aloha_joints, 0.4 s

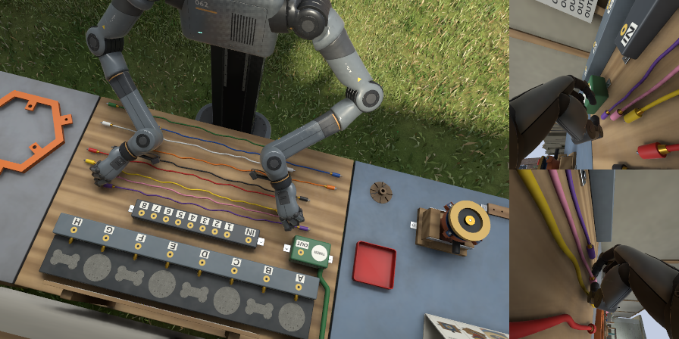R joints 12 40 -53 91 -30 -87 59, 515 -334 10, 0 -76 -65, 97 -16 20, 1, tips 17 34 107, 25 58 110, 6 45 63, -14 43 56. L joints 15 55 -54 108 -12 -84 66, 519 337 53, 2 58 -81, -97 -19 -17, 11, tips 18 -27 107, 26 -66 109, 6 -44 75, -13 -41 67. Torso joints 758. Base. Camera 877 175 1236, -38 0 -92, -22 97 9
[0.262, 0.960, -0.938, 1.885, -0.209, -1.470, 1.145, 0.11, 0.018, -0.027, 0.107, 0.026, -0.066, 0.109, 0.006, -0.044, 0.075, -0.013, -0.041, 0.067, 0.216, 0.699, -0.933, 1.594, -0.526, -1.520, 1.035, 0.01, 0.017, 0.034, 0.107, 0.025, 0.058, 0.110, 0.006, 0.045, 0.063, -0.014, 0.043, 0.056, 0.758, 0.000, 0.000, 0.000]

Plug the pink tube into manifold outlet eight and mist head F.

[0.294, 0.869, -1.053, 1.758, -0.362, -1.559, 1.147, 0.11, 0.017, -0.027, 0.107, 0.026, -0.066, 0.109, 0.006, -0.044, 0.075, -0.013, -0.041, 0.067, 0.216, 0.699, -0.933, 1.594, -0.526, -1.520, 1.035, 0.00, 0.018, 0.041, 0.105, 0.024, 0.050, 0.105, 0.006, 0.045, 0.063, -0.013, 0.042, 0.056, 0.757, 0.000, 0.000, 0.000]
